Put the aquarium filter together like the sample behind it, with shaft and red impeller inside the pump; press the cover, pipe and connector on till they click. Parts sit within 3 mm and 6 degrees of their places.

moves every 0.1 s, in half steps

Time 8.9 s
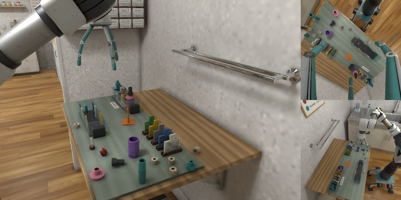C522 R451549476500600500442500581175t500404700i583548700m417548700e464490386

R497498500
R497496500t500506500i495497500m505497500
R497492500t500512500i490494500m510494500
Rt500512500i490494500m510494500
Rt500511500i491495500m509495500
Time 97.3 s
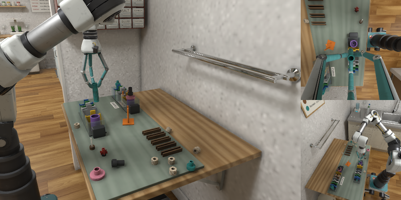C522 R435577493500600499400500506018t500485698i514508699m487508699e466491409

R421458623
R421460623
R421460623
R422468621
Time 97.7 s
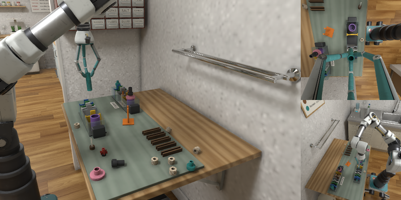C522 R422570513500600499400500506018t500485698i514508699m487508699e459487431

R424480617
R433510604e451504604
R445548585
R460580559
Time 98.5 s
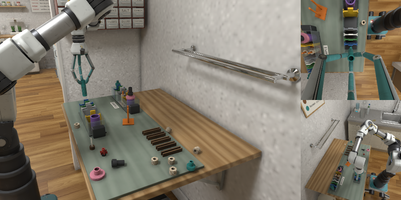C522 R410588533500600500400500506018t500485698i514508699m487508699e451493456

R497536500
R497518500
hold
hold
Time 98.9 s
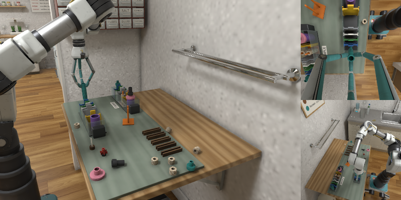C522 R410592533500600500400500506018t500485698i514508699m487508699e452495457

hold
Rt500514496i479489491m518487492
hold
hold
hold
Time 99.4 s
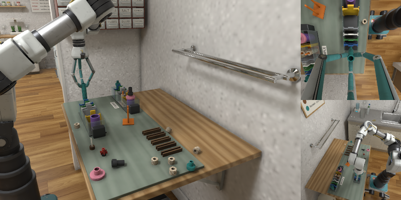C522 R410592532500600500400500506018t500484699i513508699m487507699e452495457

R497502500
R497506500
R499520501499500501500
R499532501497500503500t500515495i481487492m520490492
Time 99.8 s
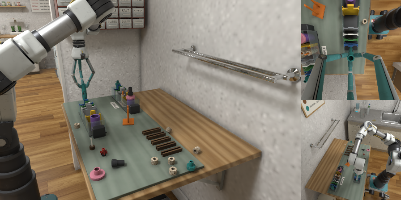C522 R410593532500600500400500506018t500484699i512510699m486505699e452496457

R499542501t500512496i485487493m518493493
R499544501497500503500t500510497i489488495m515495495
R497536503m514495495
R496530502
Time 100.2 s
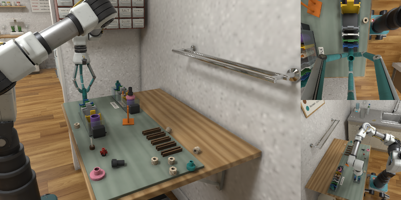C522 R410600533498600498400498506018t500484699i514507699m488508699e453500459

R497530500i485491494m513492495
R497534500
R497540500
R497544500
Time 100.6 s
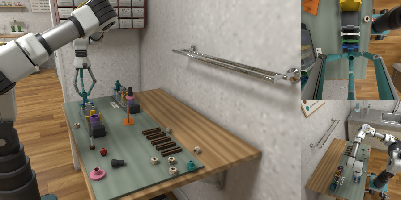C522 R410605533498600498400498506018t500484699i515507699m488508699e454502461

R497540500i484492494m511491495
R499532501
R499520501
R499512501m513491495
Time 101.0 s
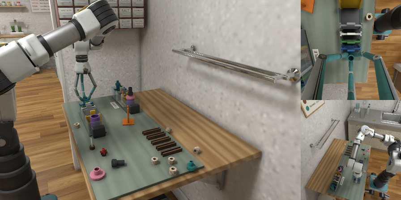C522 R410611533498600498400498506018t500484699i514508699m487507699e454505463

R497504500
Rt500511496i484491493m514491494
Ri483491493m514490494
Rt500512496
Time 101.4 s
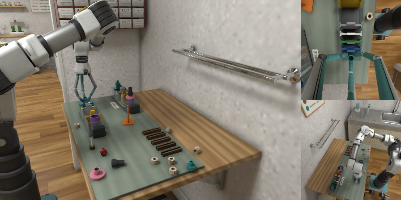C522 R410612533498600498400498506018t500484699i514508699m487507699e454506463

hold
Ri483490493m516490493
Rt500513496i482490493
Rm516489493
R497500500i481490492
Rt500514496i481489492m517489493
